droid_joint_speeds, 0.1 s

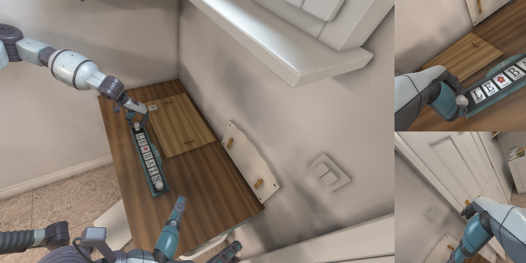R joints 64 53 -18 141 23 -95 131, 679 -275 423, 79 46 -40, 46 -88 -10, 119, tips 21 -14 152, 30 130 154, 6 130 155. L joints 107 74 -96 117 60 -61 53, 631 372 69, -22 0 -98, -97 -3 22, 24, tips 22 -35 153, 34 -79 155, 8 -79 154. Torso joints 432. Base. Camera 590 -335 855, 32 54 -78, 91 -41 9

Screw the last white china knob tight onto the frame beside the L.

[0.00, 0.00, 0.00, 0.00, 0.00, 0.00, 0.00, 0.00, 0.000, 0.000, 0.000, 0.000, 0.000, 0.000, 0.000, 0.000, 0.000, 0.00, -0.01, 0.05, -0.22, 0.84, 0.31, -1.98, 0.92, -0.012, 0.003, 0.003, 0.000, 0.000, 0.000, 0.000, 0.000, 0.000, -0.001, 0.000, 0.000, 0.00]
